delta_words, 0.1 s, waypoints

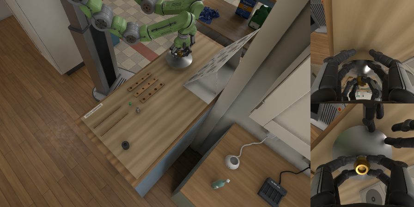R 171 889 857, 0 100 0, 98 0 18, 19, tips 18 -19 130, 18 17 131, -18 17 131, -18 -18 131. L 208 905 945, -17 90 -39, 91 0 -41, 30, tips 18 23 146, 18 -23 147, -18 -24 147, -18 22 147. Base. Camera 1835, 2 87 49, 100 -2 0

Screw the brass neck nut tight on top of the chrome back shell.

R up 1 cw 36 close 14t500512493i500480487m500480487r500520487 L left 2 down 3 tipaway 1 close 1t500500500i500500500m500500501r500503502 B500500500
